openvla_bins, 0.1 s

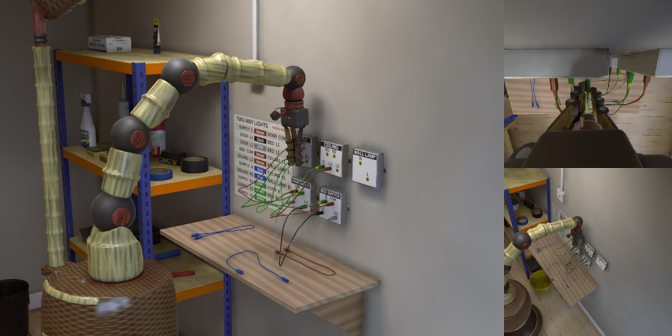R 149 -27 2276, 6 96 27, 60 18 -78, 10. Base. Camera 854, 0 -97 -24

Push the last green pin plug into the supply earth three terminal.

129 128 129 128 126 128 0 128 128 128
